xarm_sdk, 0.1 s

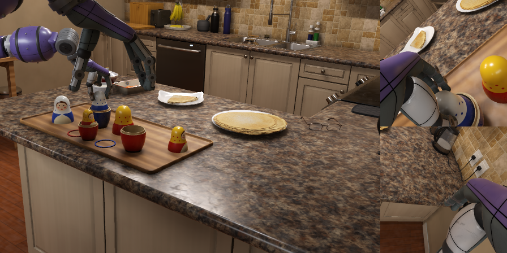R 376 -311 355, 0 0 -100, 100 0 0, 96, tips 15 -12 123, 21 106 124, 4 106 125, -13 107 122. L 480 457 121, 0 0 -100, -92 -39 0, 36, tips 14 -20 125, 24 -71 125, 5 -72 125, -10 -43 56. Base. Camera 247 -991 523, 35 88 -33, 93 -36 4
right.set_servo_cartesian([376.0, -310.9, 355.1, -179.9, 0.1, 90.1])
right.set_gripper_position(850)
right.move_thumb(14.9, -12.0, 123.1)
right.move_index(21.1, 105.6, 124.2)
right.move_middle(3.9, 106.3, 125.3)
right.move_ring(-12.5, 106.7, 121.6)
left.set_servo_cartesian([479.6, 456.9, 120.6, 180.0, 0.1, -66.8])
left.set_gripper_position(322)
left.move_thumb(14.4, -20.3, 124.6)
left.move_index(24.3, -71.2, 125.2)
left.move_middle(5.3, -72.4, 125.0)
left.move_ring(-10.4, -43.3, 55.5)
base.move(0.0, 0.0, 0.0)

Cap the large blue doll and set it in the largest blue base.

right.set_servo_cartesian([376.1, -310.9, 355.1, -179.9, 0.1, 90.1])
left.set_servo_cartesian([479.6, 456.9, 127.1, 179.9, 0.1, -66.8])
left.set_gripper_position(336)
left.move_thumb(14.6, -20.0, 124.5)
left.move_index(24.2, -71.9, 125.0)
left.move_middle(5.3, -73.0, 124.8)
left.move_ring(-10.4, -43.3, 55.4)
base.move(0.1, 0.0, 0.0)
